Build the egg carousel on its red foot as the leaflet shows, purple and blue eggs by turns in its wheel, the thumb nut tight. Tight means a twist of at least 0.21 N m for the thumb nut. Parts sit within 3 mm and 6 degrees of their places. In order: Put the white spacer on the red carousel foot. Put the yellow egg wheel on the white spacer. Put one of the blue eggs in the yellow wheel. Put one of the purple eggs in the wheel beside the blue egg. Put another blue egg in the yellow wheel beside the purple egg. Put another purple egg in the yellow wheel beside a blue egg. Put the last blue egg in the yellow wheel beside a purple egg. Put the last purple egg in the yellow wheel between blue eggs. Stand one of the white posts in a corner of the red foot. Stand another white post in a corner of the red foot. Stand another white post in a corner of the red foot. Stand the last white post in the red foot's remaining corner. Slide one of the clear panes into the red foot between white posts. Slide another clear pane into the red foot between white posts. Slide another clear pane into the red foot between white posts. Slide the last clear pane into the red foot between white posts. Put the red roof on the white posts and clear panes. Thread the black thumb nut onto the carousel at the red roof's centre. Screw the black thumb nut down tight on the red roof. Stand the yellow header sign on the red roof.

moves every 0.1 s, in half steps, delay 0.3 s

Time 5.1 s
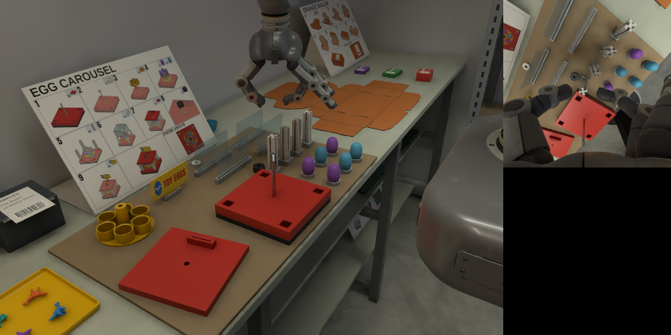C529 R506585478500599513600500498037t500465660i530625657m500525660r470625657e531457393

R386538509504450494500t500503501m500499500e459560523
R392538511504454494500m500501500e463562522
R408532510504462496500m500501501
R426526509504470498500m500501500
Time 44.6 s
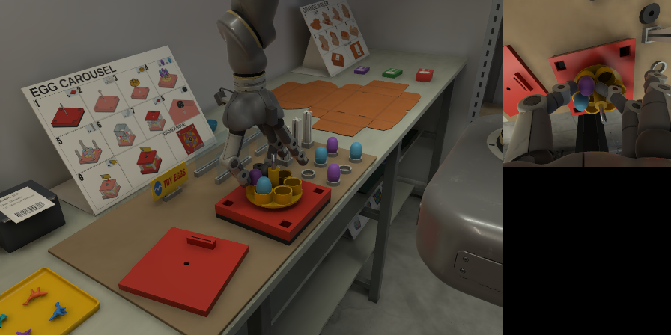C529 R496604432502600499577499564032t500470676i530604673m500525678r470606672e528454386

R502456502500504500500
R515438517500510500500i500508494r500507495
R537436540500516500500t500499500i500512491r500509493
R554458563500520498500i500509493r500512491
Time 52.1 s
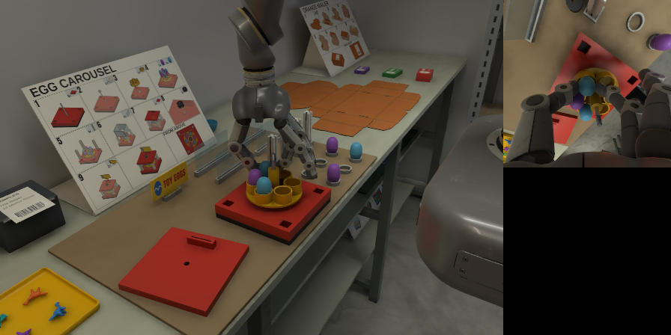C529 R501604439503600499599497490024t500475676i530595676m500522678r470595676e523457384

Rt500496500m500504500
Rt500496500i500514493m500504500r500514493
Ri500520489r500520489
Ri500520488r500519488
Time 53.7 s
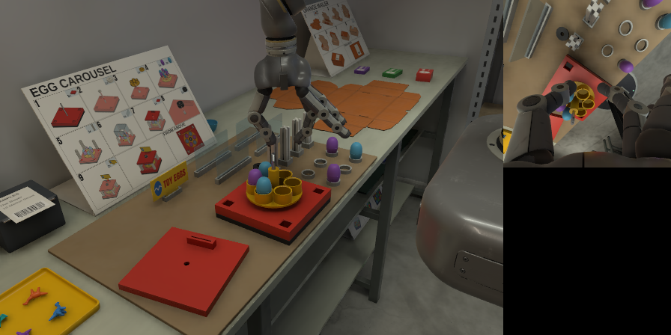C529 R514594454504600499600496499036t500469676i530624657m500529678r470622660e531454389

R554522561502490500500
R547518551500492500500r500504496
R541516546502494500500
R539516546502494502500
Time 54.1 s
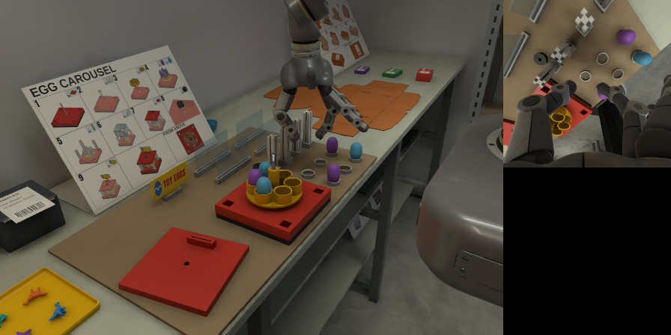C529 R528600471504600500600496507036t500469676i530625657m500529678r470622660e536460403

R539516546500494502500r500503497
R541516546500496500500
R534514538502496500500r500503497
R526510528
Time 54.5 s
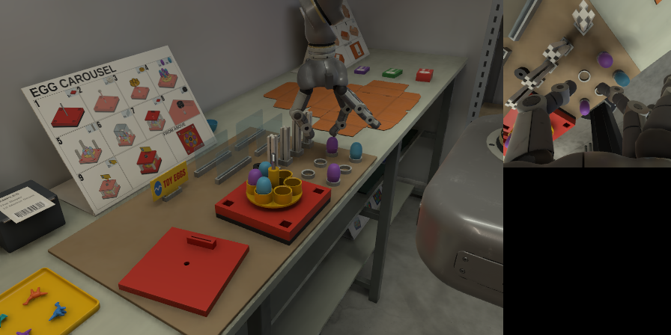C529 R538604482503600500599497513036t500469676i530625657m500529678r470622660e541465411

R513504515502498500500
Rr500503497
hold
R500500498
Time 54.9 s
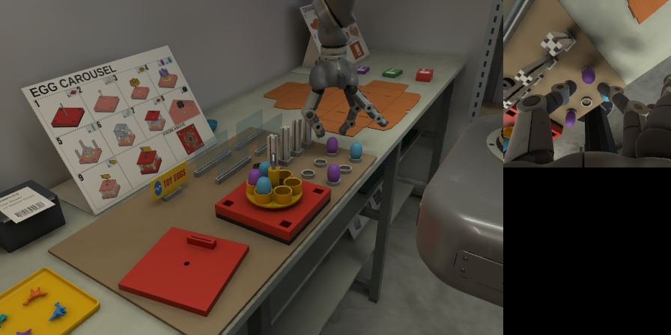C529 R545607490503600500599497516036t500469676i530625657m500529678r470621660e545470418

R500504500r500503497
R500516500
R500530498r500503497
R500532498r500503497
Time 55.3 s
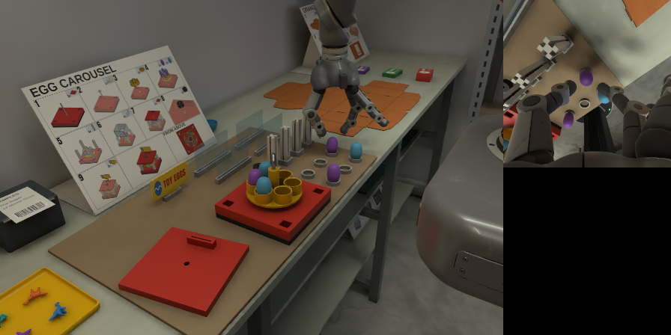C529 R545607491503600501599497517037t500469676i530625657m500529678r470620661e546471418

R498524500r500506495
R500520500
R500518500r500505496
Rr500503497
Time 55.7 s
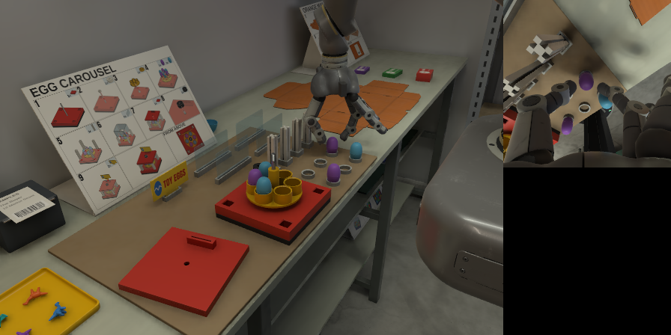C529 R545612491503600501599497517037t500469676i530625657m500529678r470618663e545474420

R500502500
hold
hold
Rt500505500m500495500
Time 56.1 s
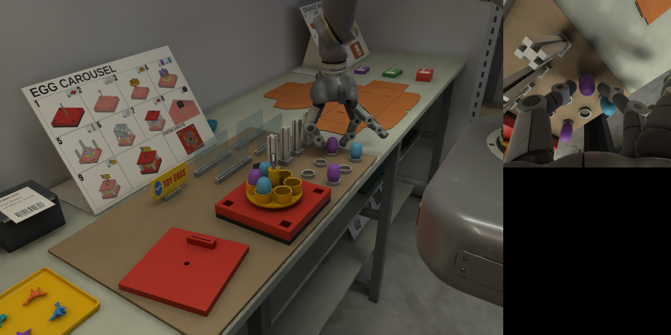C529 R545616491503600501598497517037t500469676i530625657m500529678r470623658e545476421

Rt500506500
Rm500495500
Rt500506500m500495500
Rt500506500m500495500
Rt500503499i500499501m500496498r500499501
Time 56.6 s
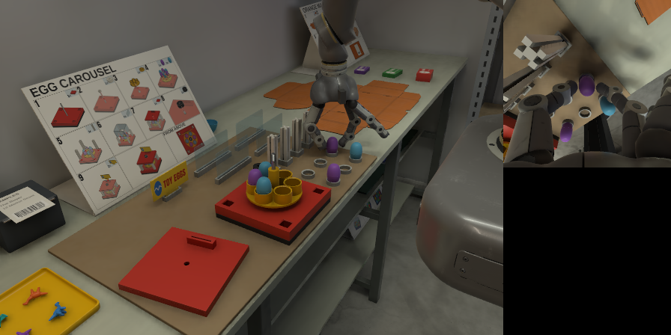C529 R545616491503600501599497517030t500472676i530625657m500525678r470625657e545476421

Rt500504498i500494505m500491497r500493506
Rt500505497i500493506m500490496
R500498500t500507498i500492506m500489497r500492506
R500492500i500492506m500490497r500492506
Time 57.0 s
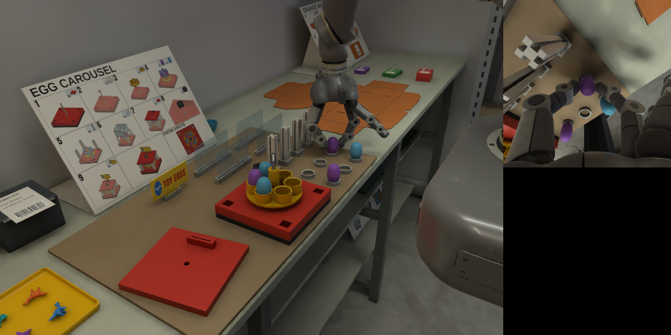C529 R545616491503600501599497517025t500476677i530624657m500524679r470624657e545476421

R500482500i500492506r500492506
R498464494500494500500i500492505r500492505
R491448485500488500500i500492505r500492505
R480438461500480500500i500492505r500492505
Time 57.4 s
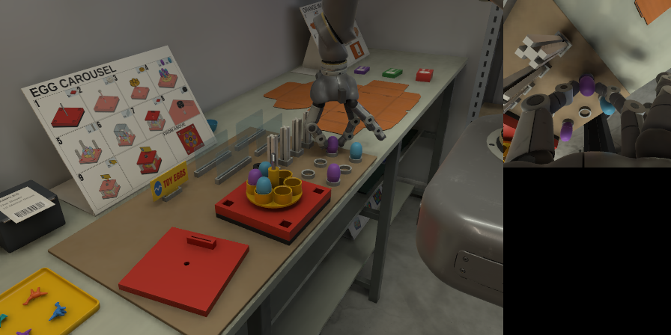C529 R545615491503600501599497517024t500476676i530615664m500523678r470615664e545475421

R468438440498474500500i500492505r500492505
R459446424498472500500i500492504r500492504
R455454419498470500500i500493503
R457460416498466498500i500494502r500496502
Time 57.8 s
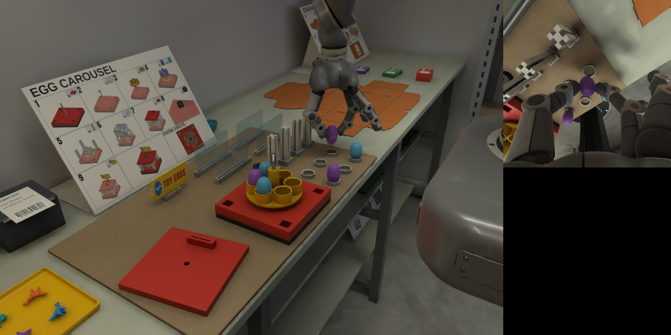C529 R543605486503600501597497526024t500476676i530606671m500523678r470605671e545467414

R457460416498466498500i500496502r500496501e508450439
R455460419498466500500
R457462418498464500500
R457464416498464498500
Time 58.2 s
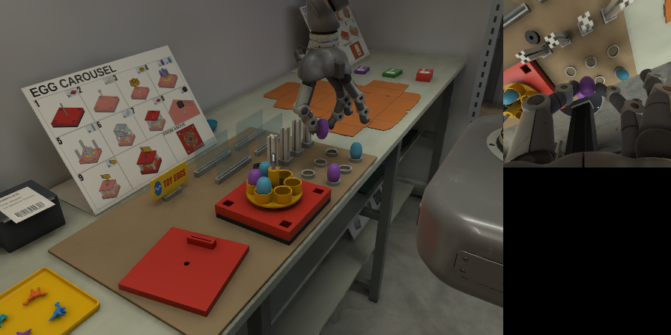C529 R534594469503600502588497547024t500476676i530596675m500523678r470597675e545454400

R455466417498466498500
R453472415498466500500
R455484413498466500500
R455504413498468500500
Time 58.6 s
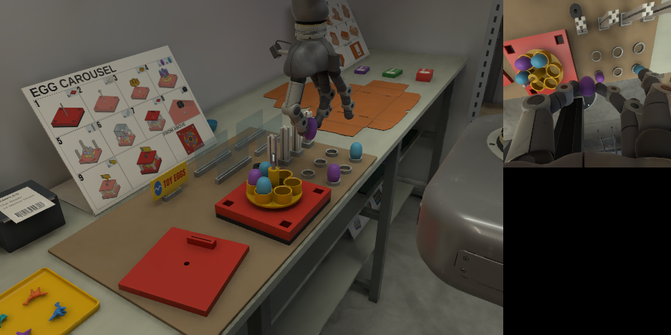C529 R524585451502600503572496569024t500476676i530594676m500523678r470594676e548444386

R457524418500470500500
R466548440500474500500
R480564463498478500500
R491556483498486500500
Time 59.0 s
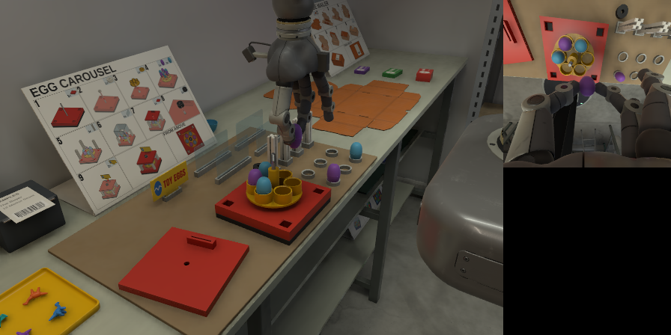C529 R514582432502600503552496586024t500476676i530594676m500523678r470594676e549439375

R498540494500492500500
R500518498500496500500
hold
hold
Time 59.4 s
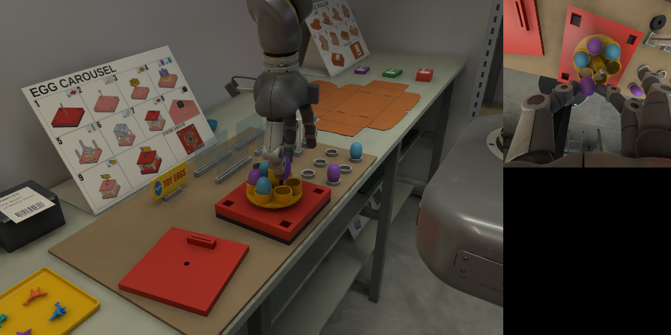C529 R509594422502600503537496593024t500476676i530594677m500523678r470594676e543442378

hold
R500508498502500500500
R500518498
R500524500502500500500
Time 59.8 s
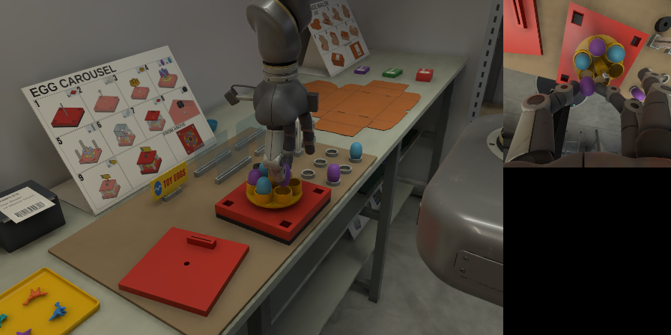C529 R509596422502600503535496594024t500476676i530594677m500523678r470594676e541443379

R500526500
R500524500
R500520500
hold
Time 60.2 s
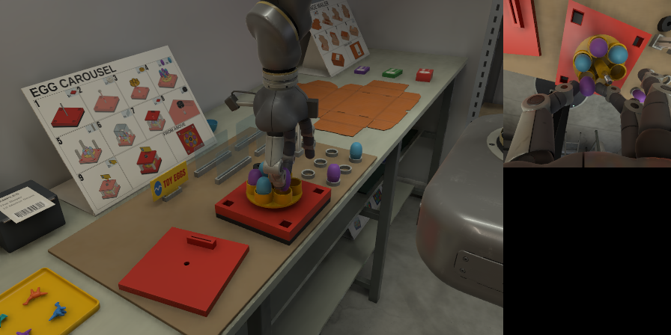C529 R509599422502600504535495594024t500476676i530594677m500523678r470594676e539445380

R500502500
R500500500
hold
Rt500505498m500493498
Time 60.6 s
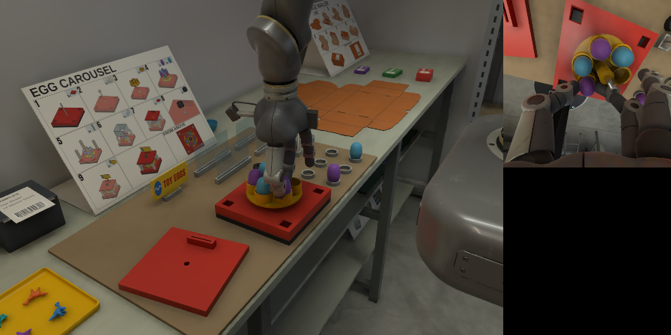C529 R509604422502600504535495594024t500476676i530594677m500523678r470594676e536447383

Rt500502499m500497499
Rt500499500m500501500
Rt500498500m500502500
Rt500497500m500503500
